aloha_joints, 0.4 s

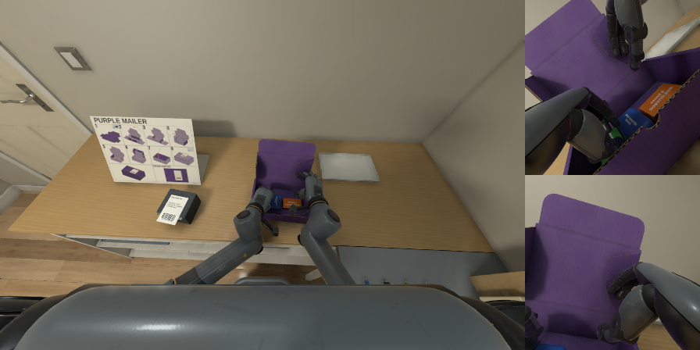R joints -24 14 -27 111 -48 -27 83, 489 -143 118, 53 29 -80, 84 -34 43, 52, tips 17 12 124, 27 80 125, 6 81 125, -16 81 121. L joints -4 18 -54 98 -41 -39 61, 456 -23 43, 33 -11 -94, -88 31 -35, 16, tips 17 -31 122, 25 -63 125, 6 -63 124, -14 -63 121. Torso joints 766. Base. Head 0 55. Camera 120 1 710, 58 0 -82, 0 -100 0
[-0.065, 0.322, -0.941, 1.707, -0.711, -0.683, 1.065, 0.16, 0.017, -0.031, 0.122, 0.025, -0.063, 0.125, 0.006, -0.063, 0.124, -0.014, -0.063, 0.121, -0.414, 0.253, -0.478, 1.939, -0.830, -0.469, 1.447, 0.54, 0.017, 0.012, 0.124, 0.027, 0.080, 0.125, 0.006, 0.081, 0.125, -0.016, 0.081, 0.121, 0.766, 0.000, 0.000, 0.000, 0.002, 0.959]

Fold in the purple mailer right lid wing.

[-0.070, 0.317, -0.937, 1.672, -0.729, -0.665, 1.085, 0.43, 0.015, -0.005, 0.125, 0.025, -0.063, 0.125, 0.006, -0.063, 0.124, -0.014, -0.063, 0.121, -0.353, 0.607, -0.649, 2.253, -0.473, -0.870, 1.127, 0.32, 0.017, 0.023, 0.124, 0.026, 0.069, 0.125, 0.006, 0.069, 0.125, -0.015, 0.070, 0.121, 0.765, 0.000, 0.000, -0.001, 0.001, 0.959]
